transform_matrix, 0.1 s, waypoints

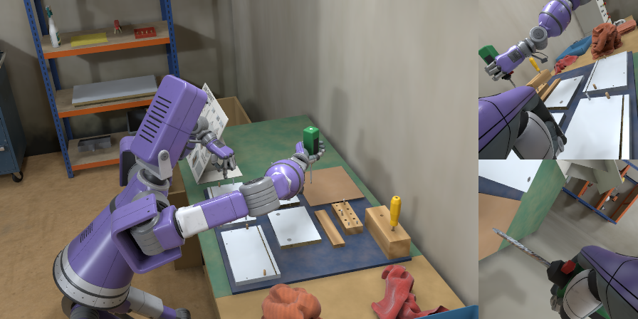R 694 163 1074, 95 29 -6, -30 95 -3, 0, tips 16 44 120, 22 57 121, 3 48 121, -12 53 119. L 365 296 952, 10 -25 -96, -64 73 -25, 0, tips 21 -44 80, 18 -45 124, 6 -44 74, -10 -40 66. Base. Camera 135 -1438 1999, 14 86 -49, 98 -20 -6
right matrix: -0.048 -0.296 0.954 0.694 -0.042 0.955 0.294 0.163 -0.998 -0.026 -0.058 1.074; gripper: 0.000; thumb: 0.016 0.044 0.120; index: 0.022 0.057 0.121; middle: 0.003 0.048 0.121; ring: -0.012 0.053 0.119
left matrix: -0.761 -0.641 0.098 0.365 -0.643 0.726 -0.245 0.296 0.086 -0.250 -0.964 0.952; gripper: 0.000; thumb: 0.021 -0.044 0.080; index: 0.018 -0.045 0.124; middle: 0.006 -0.044 0.074; ring: -0.010 -0.040 0.066
base: 0.000 0.000 0.000

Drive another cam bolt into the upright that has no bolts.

right matrix: -0.057 -0.133 0.989 0.752 -0.034 0.991 0.132 0.112 -0.998 -0.026 -0.061 1.074; thumb: 0.020 0.080 0.097; index: 0.020 0.042 0.115; middle: 0.005 0.040 0.118; ring: -0.011 0.052 0.119
left matrix: -0.761 -0.641 0.097 0.364 -0.642 0.726 -0.245 0.295 0.087 -0.249 -0.965 0.951; thumb: 0.021 -0.045 0.081; index: 0.017 -0.048 0.124
